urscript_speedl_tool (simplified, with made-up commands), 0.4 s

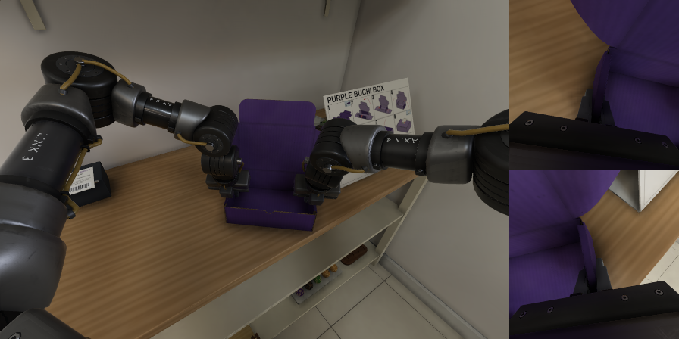R 164 474 483, 6 89 46, 99 0 -12, 9. L -64 477 509, 5 90 44, 99 0 -12, 9. Base. Head 23 37. Camera 504, 0 60 80, 100 0 0

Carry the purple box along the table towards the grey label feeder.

right: speedl(in_tool([-0.006, -0.001, 0.015, 0.00, 0.00, 0.00]), a=5)
right: rq_move(236)
left: speedl(in_tool([0.000, 0.000, 0.000, 0.00, 0.00, 0.00]), a=5)
left: rq_move(240)
set_base([0.000, 0.000, 0.000])
set_head([0.00, 0.00])
